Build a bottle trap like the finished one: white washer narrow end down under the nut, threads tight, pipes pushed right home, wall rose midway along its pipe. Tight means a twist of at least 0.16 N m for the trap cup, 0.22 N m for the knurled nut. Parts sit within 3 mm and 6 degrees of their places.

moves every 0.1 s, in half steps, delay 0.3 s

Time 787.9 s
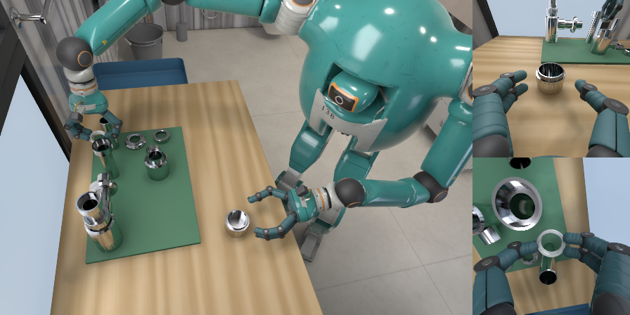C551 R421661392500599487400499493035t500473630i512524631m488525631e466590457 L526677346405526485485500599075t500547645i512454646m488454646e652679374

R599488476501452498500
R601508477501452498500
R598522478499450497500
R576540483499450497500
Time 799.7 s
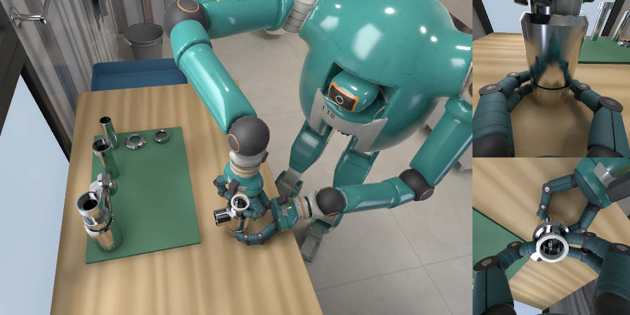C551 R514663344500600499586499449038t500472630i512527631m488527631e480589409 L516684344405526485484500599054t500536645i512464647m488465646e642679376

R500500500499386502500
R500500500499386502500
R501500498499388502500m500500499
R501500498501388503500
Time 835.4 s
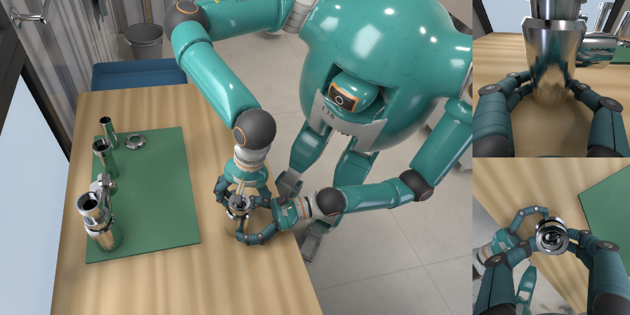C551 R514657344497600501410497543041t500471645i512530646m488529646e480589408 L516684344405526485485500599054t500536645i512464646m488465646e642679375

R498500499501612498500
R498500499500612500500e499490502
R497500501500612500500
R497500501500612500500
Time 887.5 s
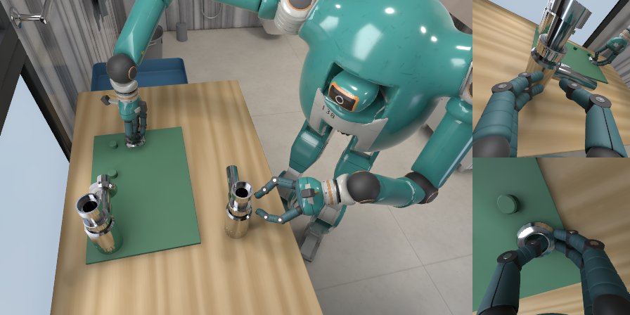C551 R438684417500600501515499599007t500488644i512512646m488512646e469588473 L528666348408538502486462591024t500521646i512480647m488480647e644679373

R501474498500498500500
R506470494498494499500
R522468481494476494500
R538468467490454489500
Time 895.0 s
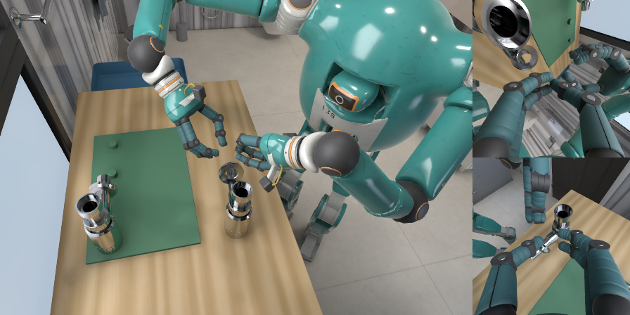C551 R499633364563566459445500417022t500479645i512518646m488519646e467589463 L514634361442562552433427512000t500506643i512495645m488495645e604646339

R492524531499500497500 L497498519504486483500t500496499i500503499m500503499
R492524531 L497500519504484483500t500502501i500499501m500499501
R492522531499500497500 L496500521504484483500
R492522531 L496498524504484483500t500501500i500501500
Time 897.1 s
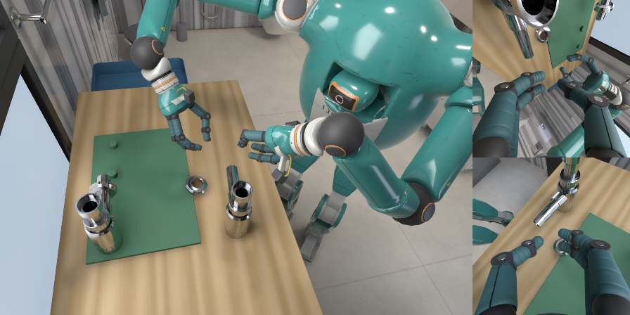C551 R490651381549579463435505424023t500479645i512519646m488519646e469593476 L519634363444568547423436502020t500519646i512482647m488482647e606644336

R491566477530530546500
R492556483523526539500
R494542487515520531500
R497528491510512521500
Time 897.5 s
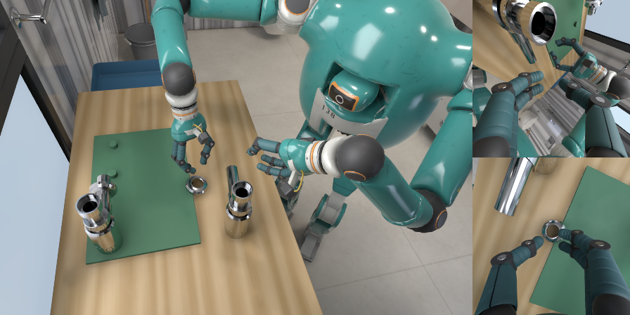C551 R486669375506599484418496443023t500479645i512519646m488519646e466604454 L523634357442564551431429511023t500521646i512480646m488480647e612646335

R497518493506508513500
R498510496505504508500
R500504500
R500500500500500500500
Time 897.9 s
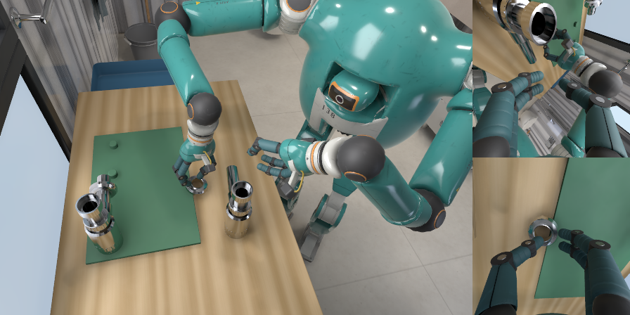C551 R485677373485599495414485452023t500479645i512519646m488519646e467608445 L523634358442564550431429511023t500521646i512480646m488480647e612646335

hold
hold
R500502500
R495508497
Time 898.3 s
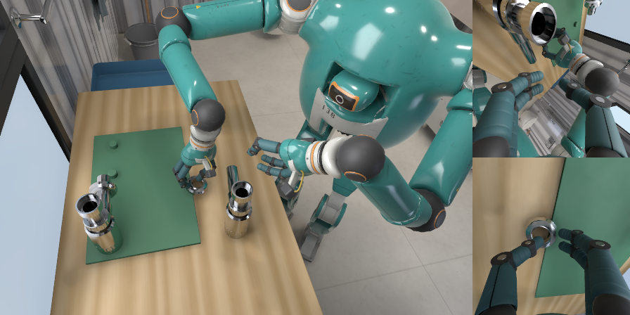C551 R484678372482598497413482454023t500479645i512519646m488519646e468609443 L523634358442564550431429511023t500521646i512480646m488480647e612646335

R491514496
R491520496
R494522498
R498518499
R498512499t500503500i500497500m500497500
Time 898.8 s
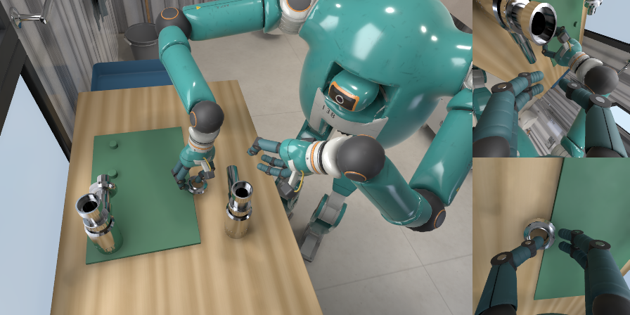C551 R483680372482598497413483454023t500479645i512519646m488519646e468610443 L523634358442564550431429511023t500521646i512480646m488480647e612646335

R497506501t500504500i500496500m500496500
Ri500496500
R500500500t500504500i500496500m500496500
Rt500504500i500496500m500496500
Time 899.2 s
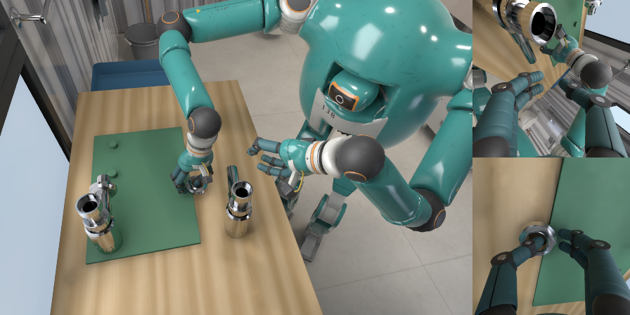C551 R482684371482598497413483454020t500481645i512518646m488518646e468612443 L523634358442564550431429511023t500521646i512480646m488480647e612646335

Rt500504500i500496500m500496500
Rt500499500i500498500m500496500
Rt500501500i500499500m500499500
Rt500507497i500495498m500496498
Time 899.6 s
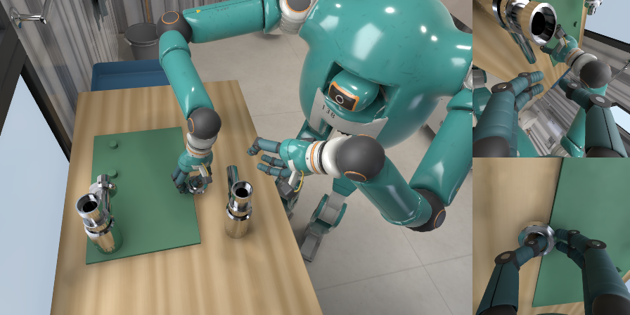C551 R482684372482598497413483454012t500485645i512514646m488514646e468612443 L523634358442564550431429511023t500521646i512480646m488480647e612646335

Rt500513494i500491496m500493496
Rt500516493i500488495m500490495
Rt500513494m500490496
Rt500512495
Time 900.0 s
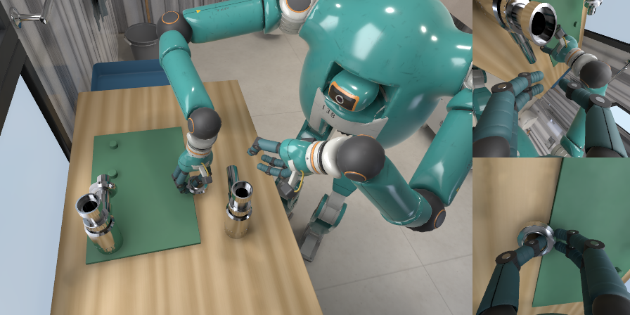C551 R482684371482598496413483454008t500487645i512512646m488512646e468612443 L523634358442564550431429511023t500521646i512480646m488480647e612646335

hold
hold
hold
R500498500
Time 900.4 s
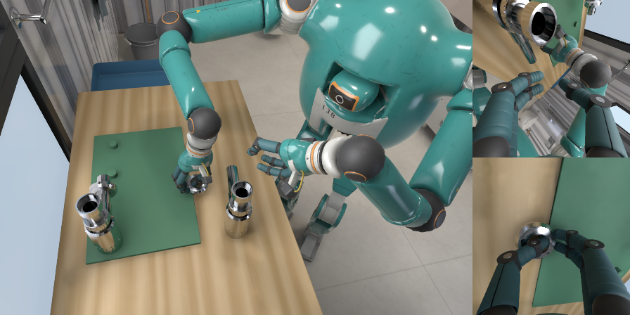C551 R482684371482598496413483454006t500488644i512512646m488511645e468612443 L523634358442564550431429511023t500521646i512480646m488480647e612646335

R500490500
R500482500
R500476500
R501472498
R508466495495494492500
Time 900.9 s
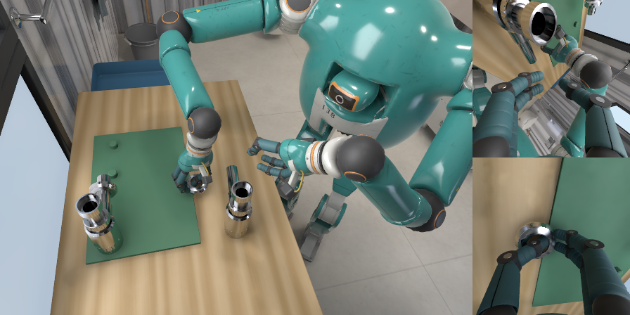C551 R482683372482598497413483454006t500488644i512511646m488511645e468612443 L523634358442564550431429511023t500521646i512480646m488480647e612646335

R516460494490488482500
R525446490484480470500
R533434486480474461500
R540424483473470456500
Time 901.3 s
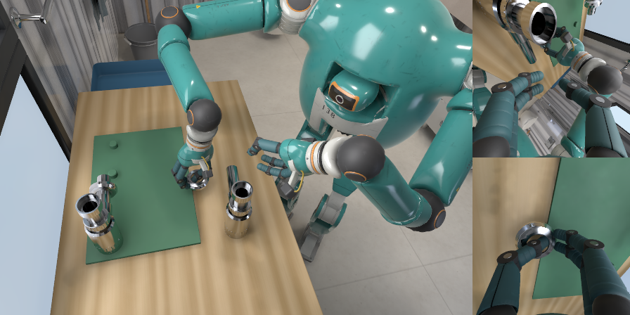C551 R483677371484599495414484452006t500488644i512511646m488511645e467609444 L523634358442564550431429511023t500521646i512480646m488480647e612646335

R543422482469470456500
R541420481466470457500
R540426483467470459500
R537434484469474463500
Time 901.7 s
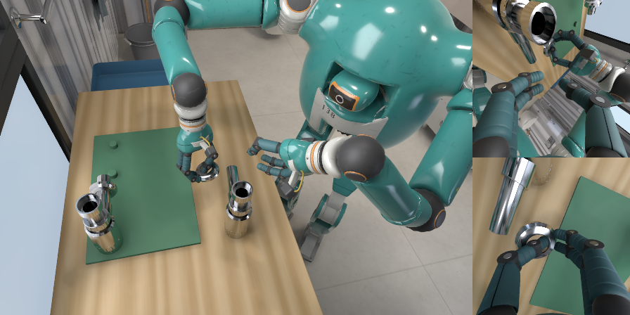C551 R491663368513597480421498438006t500488644i512511646m488511645e466603452 L523634358442564550431429511023t500521646i512480646m488480647e612646335

R530444486472480470500
R524458489478486476500
R517470492483490482500
R513482494489492488500e501504503
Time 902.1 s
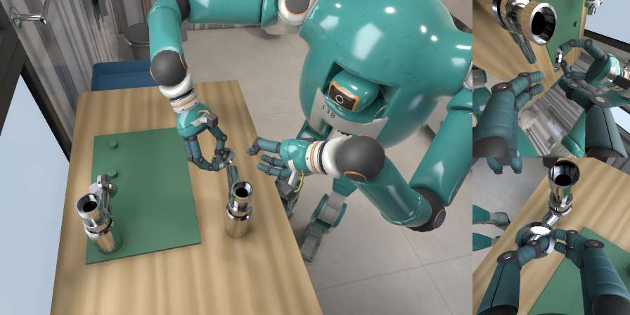C551 R501645363550579464438503421006t500488644i512511646m488511645e466604459 L523634358442564550431429511023t500521646i512480646m488480647e612646335

R507490497494496494500i500488495
R503494499
R502500501498500499500 L500502500
R500500500
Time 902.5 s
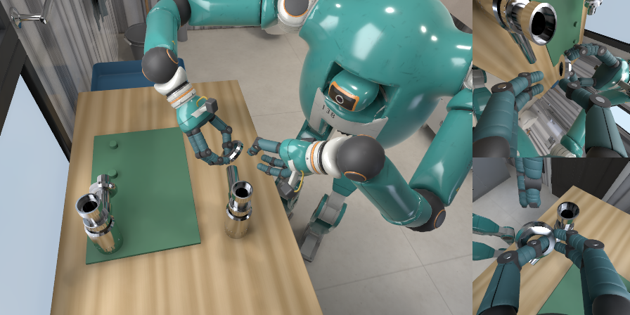C551 R505639362561568459444501417006t500488644i512511646m488511645e466605460 L523634358442564550431429511023t500521646i512480646m488480647e612646335

hold
hold
hold
L492490502500502500500
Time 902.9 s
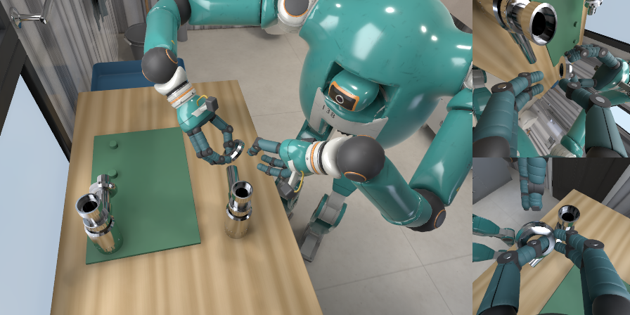C551 R506639362562567459445500417006t500488644i512511646m488511645e466605460 L523634358442564550431429511023t500521646i512480646m488480647e612646335

L482482502498502499500
L470478506497502498500
L463484509498502496500
L467498514497502498500
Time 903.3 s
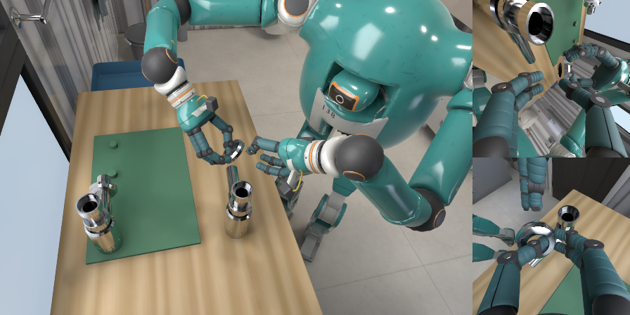C551 R506638362562567459445500417006t500488644i512511646m488511645e466605460 L522633358442564551431429511023t500521646i512480646m488480647e611646335

L477514516
L487518513500500500500
L490512508
L495506504
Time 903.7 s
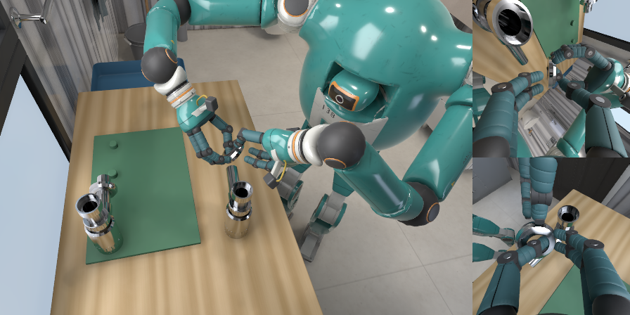C551 R506639362562567459445500417006t500488644i512511646m488511645e466605460 L514631361445566550429431514023t500521646i512480646m488480647e604640335

hold
hold
Lt500496500i500504500m500505500
Lt500495500i500505500
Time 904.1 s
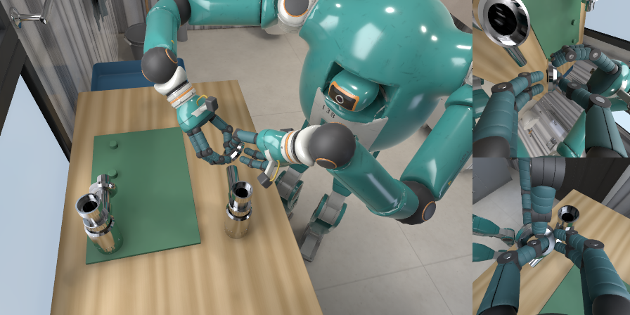C551 R506638362562567459445500417006t500488644i512511646m488511645e466605460 L513633362445566550429431514023t500521646i512480646m488480647e603641336

Lt500495500m500505500
Lt500495500i500505500m500505500
Lt500497500i500505500m500505500
Lt500501500i500505500m500506500
R500500500 Li500502500m500500499
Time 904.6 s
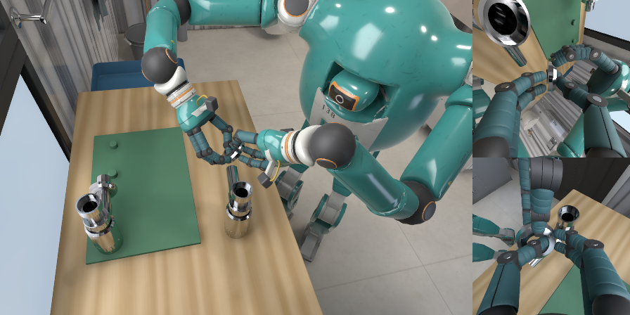C551 R506639362562567459445500417006t500488644i512511646m488511645e466605460 L513633362445566550429431514014t500516646i512485646m488485647e604641336

Lt500493497i500502498m500503498
Lt500487495i500505497m500506497
Lt500484494i500508497m500510497
Lt500486495i500509497
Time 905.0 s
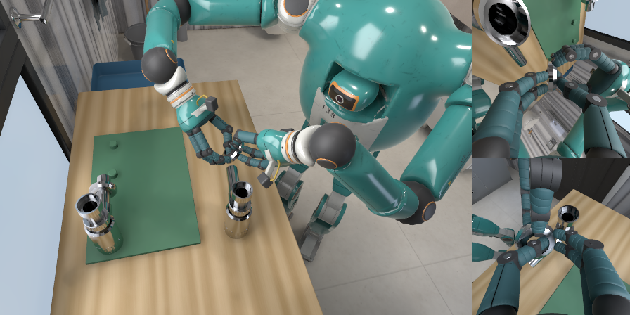C551 R506639362562567459445500417005t500488644i512511646m488511645e466605460 L513633362445566550429431514011t500516646i512488647m488488647e604641336

Lm500510496
Lt500488495
hold
hold
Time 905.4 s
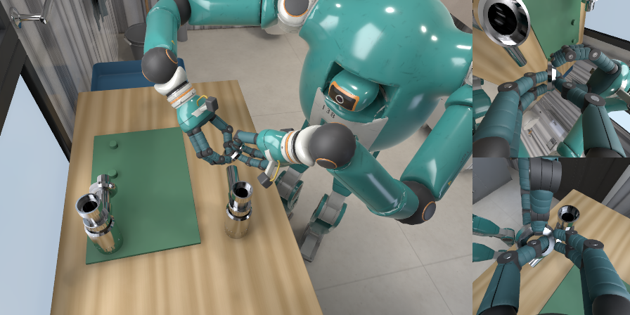C551 R506639362562567459445500417005t500488644i512511646m488511645e466605460 L513633362445566550429430514008t500513645i512488646m488488647e604641336

Rt500506498i500494498m500495499
Rt500500499i500499500m500499500
Rt500499500i500502500m500501500
Rt500498500i500502500m500502500
hold
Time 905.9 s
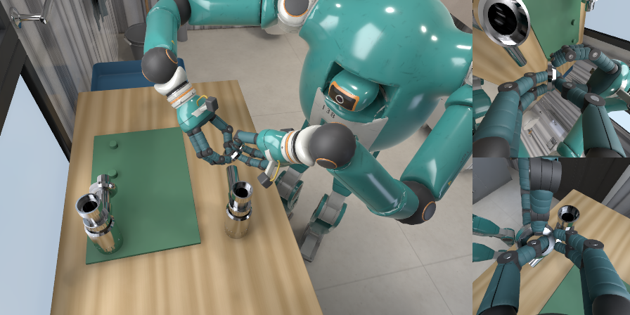C551 R506639362562567459445500417006t500488644i512511646m488511646e466605460 L513633362445566550429430514008t500513645i512488646m488488647e604641336

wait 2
R497498501t500499500i500502500m500502500
R494496501i500503500
R494494501t500498500m500502500
R492494502t500499501
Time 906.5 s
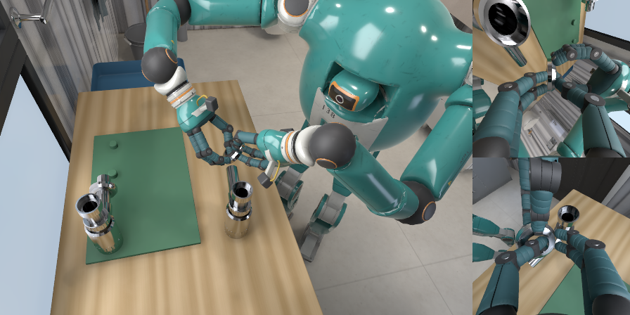C551 R506639362562567459445500417011t500485645i512513646m488513646e466605460 L513633362445566550429431514008t500513645i512488646m488488647e604641336

R489492502t500499501
R486490503m500501500
R486488503
R485486505
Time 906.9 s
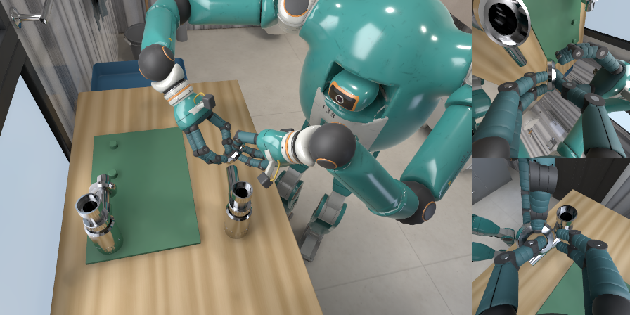C551 R504637362562567459445500417015t500483645i512516646m488515646e466605461 L513633362445566550429431514008t500513645i512488646m488488647e604641336

R485486505
R489490502
R494496501
hold
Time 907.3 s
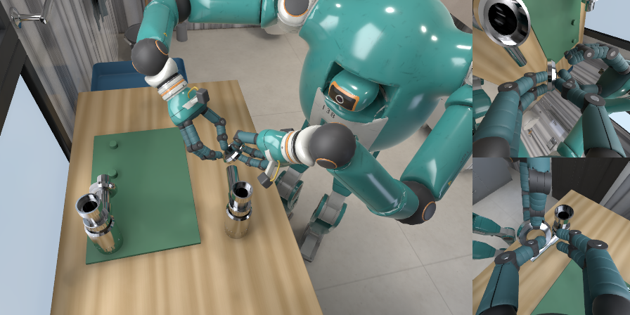C551 R500634363562567459445500417016t500483646i512516646m488516646e466603461 L513633362445566550429431514008t500513645i512488646m488488647e604641336

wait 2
R493494503t500497500i500503500m500503500
R486488510 L499498502
R476484522498500496500 L499498509502494494500
R468488539496502495500 L498500518504488486500
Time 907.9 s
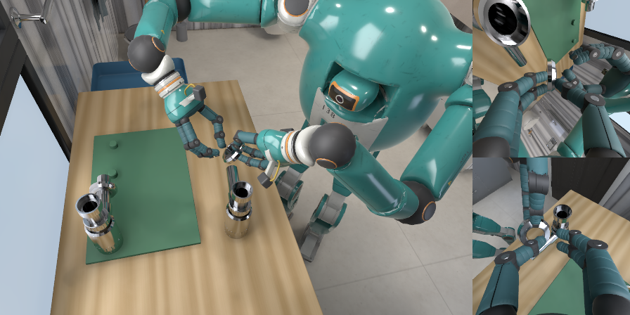C551 R500633363562567459445500417016t500483646i512516646m488516646e466603461 L513633362445566550429431514008t500513645i512488646m488488647e604641336

R468516560496502495500 L493500536507476474500
R477544576496502495500 L490498548508464465500e460484522
R483550570496502495500 L491498551507462464500e458478520
R488540554498500496500 L493500543505464470500e469468504
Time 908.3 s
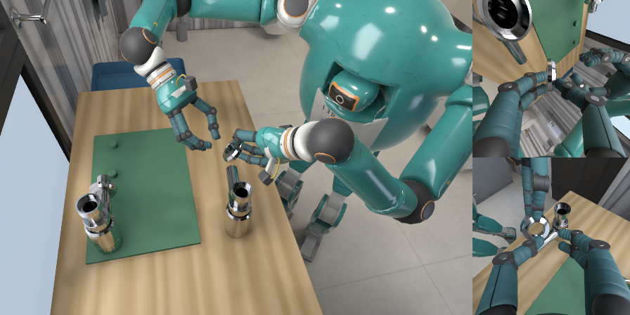C551 R494631370563564457444499417021t500480646i512519646m488519646e467600471 L513633364446569548424436507008t500513645i512488646m488488647e601640337

R490538548498500496500 L494500539504466472500e477458492
R492540549498500496500 L493504536505462470500e473454497
R489540553498502496500 L493510541506454466500e470450502
R488544559499502494500 L491518547505448463500e464448508
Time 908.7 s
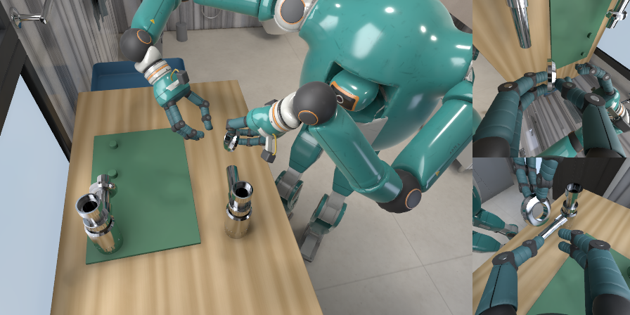C551 R491641384565561455443500418022t500480646i512519646m488519646e471596483 L511633375454580538411457482008t500513645i512488646m488488647e593633339

R488540554499502494500 L492528542501440462500e461448515
R491534544498500496500 L492538538499430461500e460446522
R494524532498500499500 L493546529498426463500e463446524
R496516521 L494558520493424467500e466460530
